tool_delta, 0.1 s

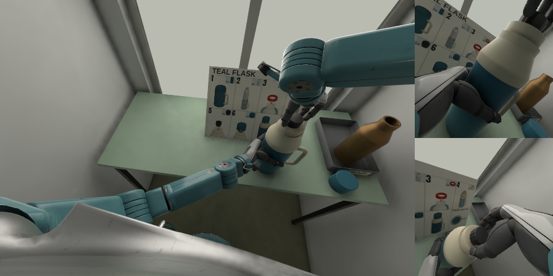R 249 360 313, 1 100 1, 91 -1 41, 54, tips 15 12 125, 24 81 126, 6 81 126. L 251 533 300, 95 31 -2, -3 1 -100, 96, tips 16 -2 126, 22 -117 114, 5 -116 122. Camera 643, 0 83 56, 100 0 0

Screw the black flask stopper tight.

R500500500500500449501t500499500i499500500m500500500 L497500500500499499488t498454496i501513505m498533503
